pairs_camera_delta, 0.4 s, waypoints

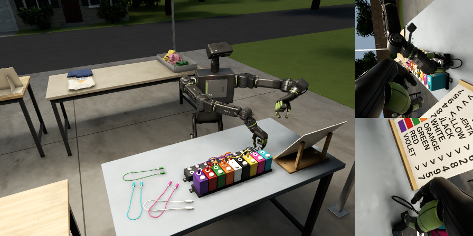R 497 173 1450, -3 93 37, 89 20 -41, 14, tips 15 26 125, 15 67 126, 7 43 74, -10 40 66, -21 39 60. L 617 -11 1392, -8 96 -27, 99 4 -15, 13, tips 15 -27 124, 15 -67 125, 6 -44 74, -10 -40 66, -22 -39 60. Base. Camera 935, -4 -87 -49

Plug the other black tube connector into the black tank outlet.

R: position x=-1 y=+2 z=+0 grip=-9 thumb thumb_x=+0 thumb_y=+6 thumb_z=+0 index index_x=+0 index_y=-7 index_z=+0 middle middle_x=+0 middle_y=+0 middle_z=+0 ring ring_x=+0 ring_y=+0 ring_z=+0 little little_x=+0 little_y=+0 little_z=+0 | L: position x=+0 y=+0 z=+0 grip=-1 thumb thumb_x=+0 thumb_y=+0 thumb_z=+0 index index_x=+0 index_y=+0 index_z=+0 middle middle_x=+0 middle_y=+0 middle_z=+0 ring ring_x=+0 ring_y=+0 ring_z=+0 little little_x=+0 little_y=+0 little_z=-1 | base forward=+0 left=+0 turn_left=+0.0
